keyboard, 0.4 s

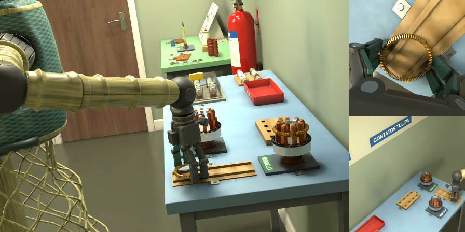R -33 591 1307, 0 100 1, 41 1 -91, 98. Base. Camera 1493, -4 31 95, 99 13 0

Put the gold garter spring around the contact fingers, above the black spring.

> d8 r70 w30 x10
